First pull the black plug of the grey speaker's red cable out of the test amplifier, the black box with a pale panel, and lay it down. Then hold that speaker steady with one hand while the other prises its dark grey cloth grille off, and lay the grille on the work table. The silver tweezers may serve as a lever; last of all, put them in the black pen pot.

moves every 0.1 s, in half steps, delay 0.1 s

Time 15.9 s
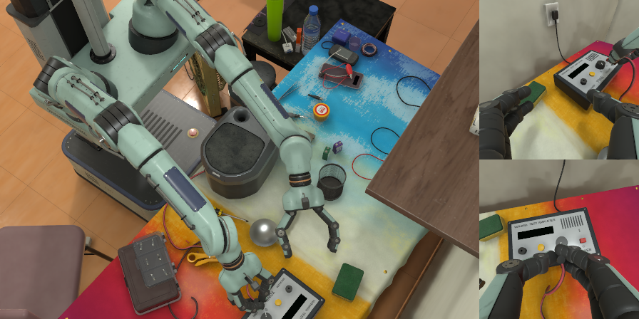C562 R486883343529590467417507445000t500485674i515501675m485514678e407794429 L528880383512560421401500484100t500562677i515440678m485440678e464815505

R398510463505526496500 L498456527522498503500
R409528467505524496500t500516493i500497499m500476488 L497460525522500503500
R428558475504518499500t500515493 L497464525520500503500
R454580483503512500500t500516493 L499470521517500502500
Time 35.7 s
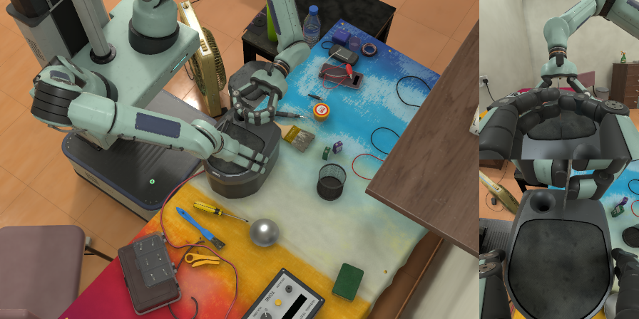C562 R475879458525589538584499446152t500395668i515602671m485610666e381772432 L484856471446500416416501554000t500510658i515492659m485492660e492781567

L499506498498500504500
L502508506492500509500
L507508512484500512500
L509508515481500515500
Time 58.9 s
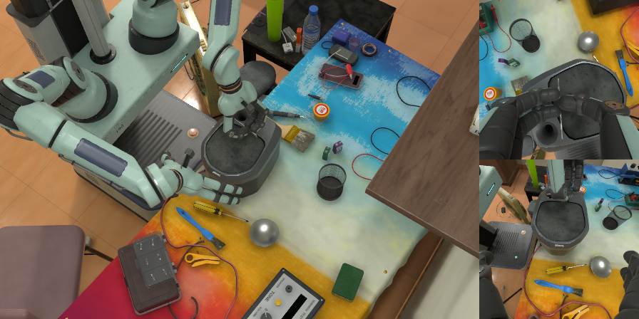C562 R457858430532580550584500446152t500382658i515617661m485618660e360769429 L489863465528592473425504434000t500510658i515492659m485492660e474764565

R555522584509500495500 L520478503476484478500
R554524587509500495500 L521480504476484478500
R552528584508500494500 L516484505476484478500
R549534576508500494500 L515490506476486478500
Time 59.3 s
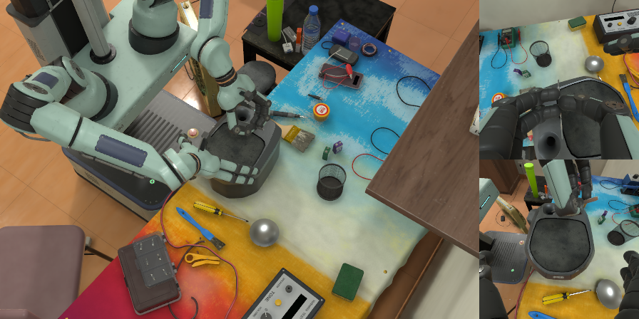C562 R469864448535576555584500446152t500382658i515617661m485618660e367771428 L494859465545581462434503425000t500510658i515492659m485492660e467759568

R538542559 L512496506479486479500
R526550540 L512500506480486480500
R514550525 L506502505481488482500
R506548511 L505504506482488483500
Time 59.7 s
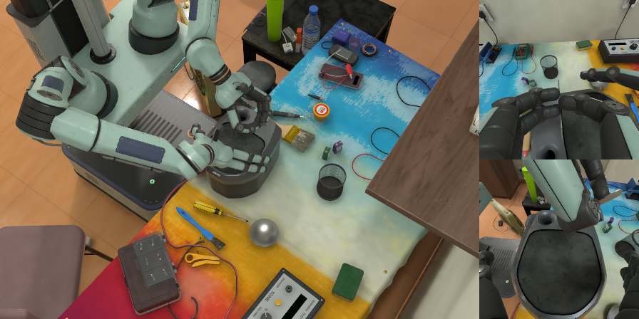C562 R475873458535575556584501446152t500382658i515617661m485618660e374776425 L496858466559567456441500419000t500510658i515492659m485492660e464757566

R502540503 L503506508483488485500
R500532500 L500504507486492488500
R500518500 L498502504492496493500
R500506500
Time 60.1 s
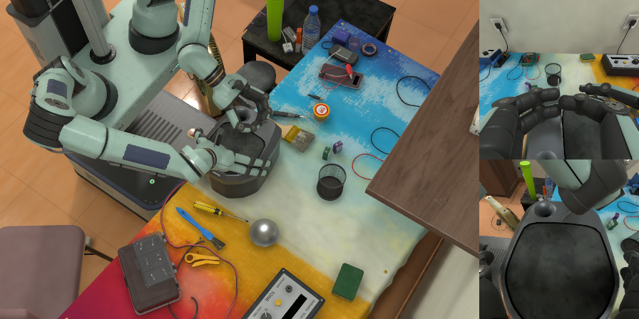C562 R475880458536574556584500446152t500382658i515617661m485618660e376779423 L496859467567558454445496416000t500510658i515492659m485492660e464758563

L500500500
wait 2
Rt500504504i500496502m500496502
Rt500508507i500492505m500492505
Rt500511509i500489507m500489507
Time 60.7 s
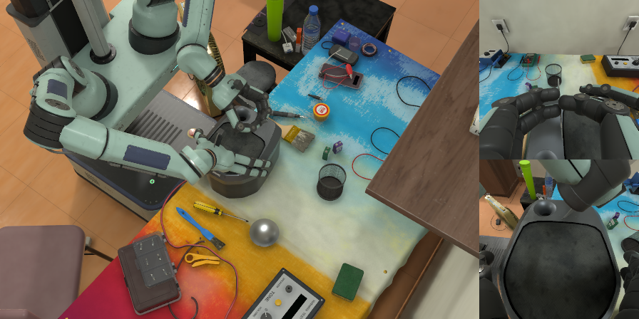C562 R475880458536575556584500446152t500384659i515615662m485616661e376779423 L496859467567558454446497416000t500510658i515492659m485492660e464758563

Rt500512509i500488508m500501499
Rt500511509i500489508
Rt500499500i500489508
Rt500502501i500500499m500498502
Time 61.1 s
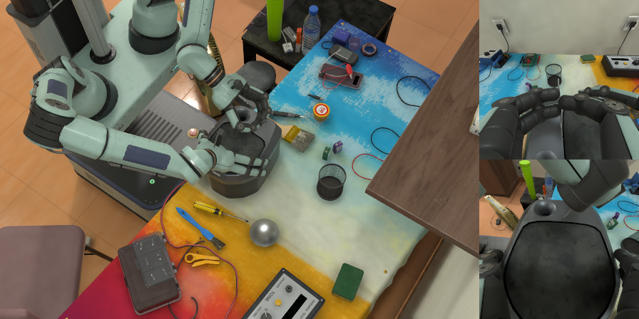C562 R475880458536575556584500446152t500393668i515605670m485615662e376779423 L496859467567558454446497416000t500510658i515492659m485492660e464758563

Rt500506502i500498500m500494503
Rt500512505i500496501m500491505
Rt500512506i500493503m500490506
Rm500492505
hold
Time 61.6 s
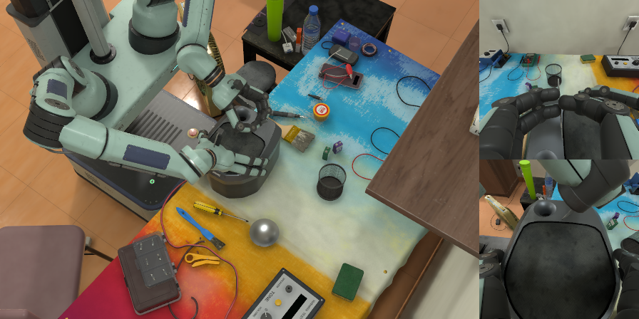C562 R475880458536575556584500446152t500394667i515603669m485614662e376779423 L496859467567558454446497416000t500510658i515492659m485492660e464758563

hold
L499500498499500498500
L498500497
L498502497
L499502498
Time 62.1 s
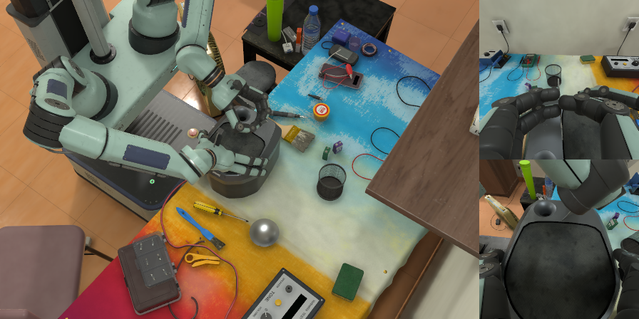C562 R475880458536575556584500446152t500394667i515603669m485614662e376779423 L496859467568557454446497416000t500510658i515492659m485492660e464758562

L499504498
hold
L500504500
L500504500
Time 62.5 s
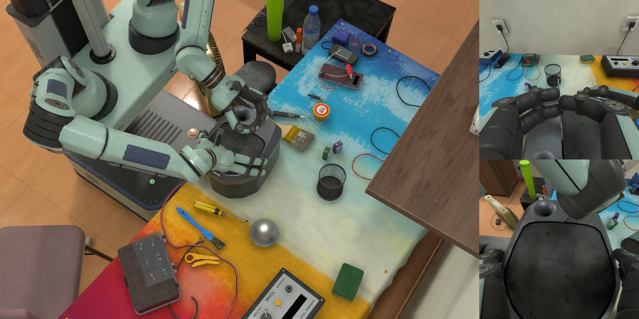C562 R475880458536575556584500446152t500394667i515603669m485614662e376779423 L496860467568557454446497416000t500510658i515492659m485492660e464759561

L500504500
L500504500
hold
hold
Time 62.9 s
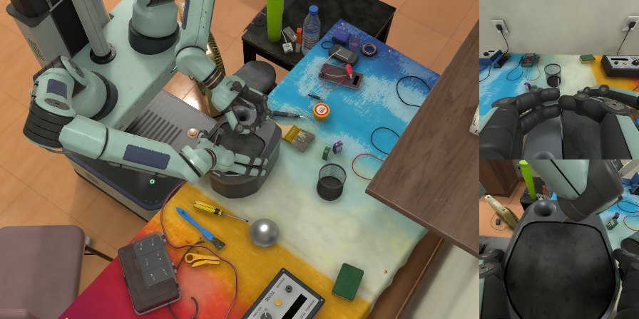C562 R475880458536575556584500446152t500394667i515603669m485614662e376779423 L496860467568557454446497416000t500510658i515492659m485493660e464759561

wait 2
L498504501
hold
L497504502
Rm500491506 L497506502
hold
L497506502
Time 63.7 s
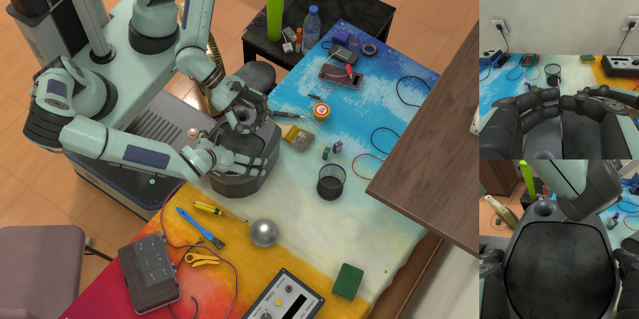C562 R475880458536575556584500446152t500394667i515603669m485614662e376779423 L496860467568557454446497416000t500510658i515492660m485493660e464759561

L495508504
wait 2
L495510504
hold
R500500500 L500500500500500500500
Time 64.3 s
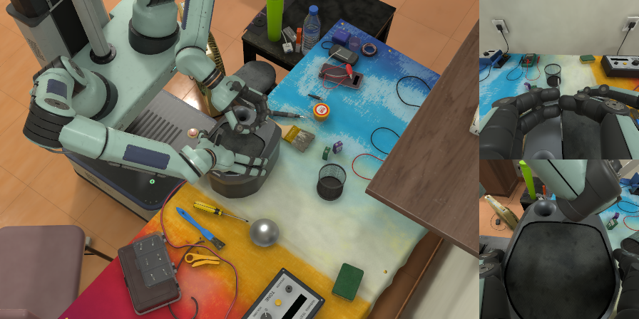C562 R475880458536575556584500446152t500394667i515603669m485614663e376779423 L496860467568557454446496416000t500510658i515492660m485493660e464759561

hold
hold
hold
hold
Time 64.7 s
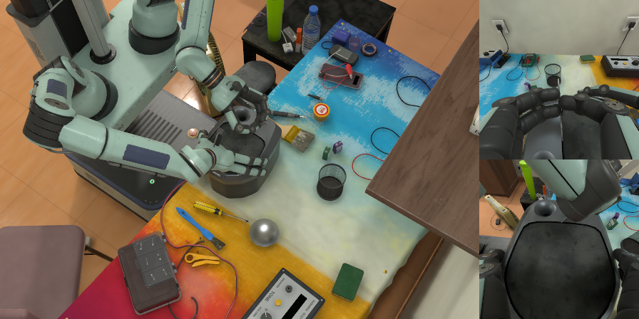C562 R475880458536575556584500446152t500394668i515603669m485614663e376779423 L496860467568557454446497416000t500510658i515493660m485492660e464759561

hold
L502502499
L500502500
L498502501500500503500
L496502501
L496502501
hold
